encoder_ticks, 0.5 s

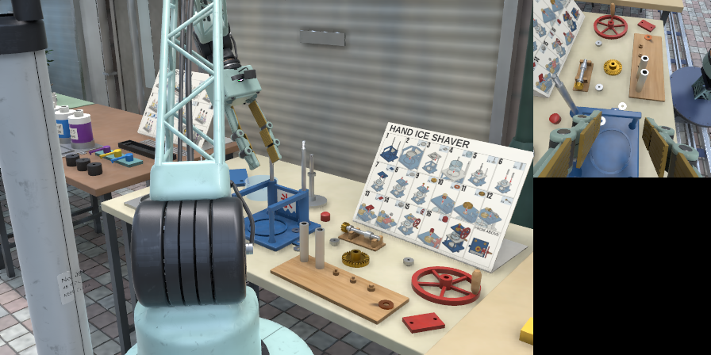R joints 44 44 85 -21 78 -31, 479 -599 227, -54 3 -84, 5 100 0, 65. Torso joints 31. Base. Camera -507 412 686, 65 -68 -35, -73 -69 -3
2547,2551,3016,1804,2932,1695,65,31,0,0,2048

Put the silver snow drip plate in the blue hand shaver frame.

2531,2558,3015,1879,2825,1681,116,31,0,0,2048
